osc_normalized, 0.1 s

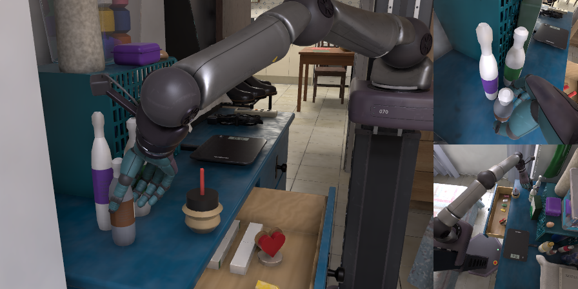R 591 -452 931, 21 -44 -87, -97 -17 -15, 44, tips 15 16 125, 21 75 125, 4 75 125, -12 75 121, -27 74 109. Camera 1136 -111 1225, -91 -29 -31, -31 95 0

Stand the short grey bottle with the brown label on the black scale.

[0.000, 0.000, 0.000, 0.000, 0.000, 0.000, 0.27, 0.000, 0.011, 0.000, 0.000, -0.010, 0.000, 0.000, -0.010, 0.000, 0.000, -0.010, 0.000, 0.000, -0.013, 0.000]
